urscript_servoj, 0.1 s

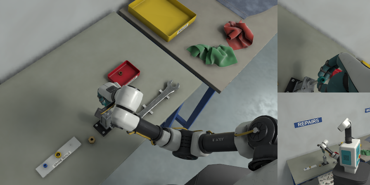R joints 24 9 106 -18 -102 36, 492 -346 206, 0 0 -100, 69 -72 0, 9, tips 15 34 124, 24 58 125, 6 59 125, -10 42 56, -22 42 51. Torso joints 424. Base. Camera 408 134 1157, -3 -50 -86, -99 -13 11
servoj([0.4240, 0.1487, 1.8452, -0.3103, -1.7764, 0.6340])
rq_move(231)
set_thumb([0.015, 0.034, 0.124])
set_index([0.024, 0.058, 0.125])
set_middle([0.006, 0.059, 0.125])
set_ring([-0.010, 0.042, 0.056])
set_little([-0.022, 0.042, 0.051])
set_torso([0.424])
set_base([0.000, 0.000, 0.0000])

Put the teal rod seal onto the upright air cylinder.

servoj([0.4003, 0.1476, 1.8328, -0.3087, -1.7458, 0.6471])
rq_move(255)
set_thumb([0.015, 0.044, 0.121])
set_index([0.023, 0.053, 0.123])
set_middle([0.005, 0.054, 0.123])
set_ring([-0.010, 0.042, 0.057])
set_little([-0.021, 0.042, 0.051])
set_base([0.000, 0.000, -0.0001])
